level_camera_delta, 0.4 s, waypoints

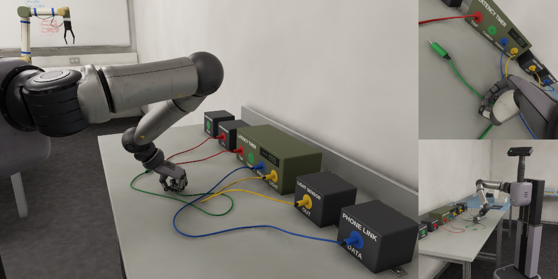R -103 473 878, -1 99 12, 100 0 3, 0, tips 14 32 91, 16 43 93, 6 37 56, -8 35 50. Base. Camera 1292, 0 33 94, 100 1 0

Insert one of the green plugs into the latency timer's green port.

R501502483500501500505t500494500i499509499m500500504r500499505
